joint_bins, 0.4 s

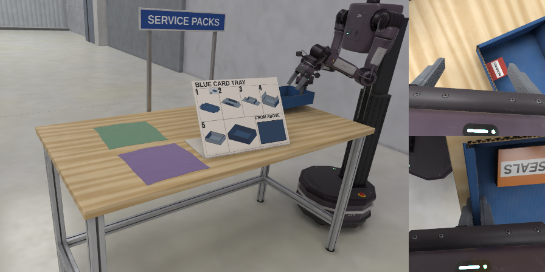R joints 8 -2 -45 93 22 -101 -95, 395 33 65, -1 0 -100, 88 47 -1, 9. L joints 7 -2 -5 109 45 -84 -41, 550 240 174, 50 0 -87, 0 -100 0, 109. Torso joints 845. Base. Camera 1262 1885 533, -14 -92 -37, -99 12 7

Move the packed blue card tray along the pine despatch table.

127 130 128 130 126 128 126 0 128 128 128 128 128 128 128 252 128 128 128 128
